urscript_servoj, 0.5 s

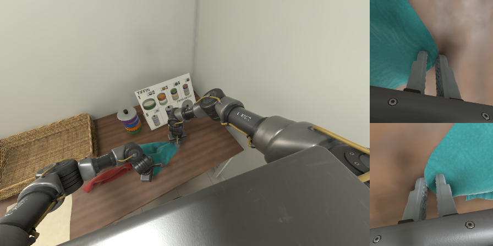R joints 68 3 -124 57 -48 -1 -29, 523 -107 13, 1 2 -100, 0 100 2, 14. L joints 48 15 -94 87 -69 -40 46, 373 101 13, 2 0 -100, -94 33 -2, 14. Torso joints 927. Base. Camera 118 -23 814, 56 -19 -81, -32 -95 0
servoj([1.1786, 0.0477, -2.1690, 0.9889, -0.8337, -0.0188, -0.5134]) # right
rq_move(223) # right
servoj([0.8436, 0.2702, -1.6423, 1.5112, -1.2080, -0.6915, 0.8017]) # left
rq_move(223) # left
set_torso([0.927])
set_base([0.000, 0.000, 0.0000])

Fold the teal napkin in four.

servoj([1.1713, 0.0353, -2.1703, 0.9678, -0.8339, -0.0096, -0.5176]) # right
rq_move(254) # right
servoj([0.8455, 0.2652, -1.6418, 1.4872, -1.1961, -0.6813, 0.7800]) # left
rq_move(254) # left
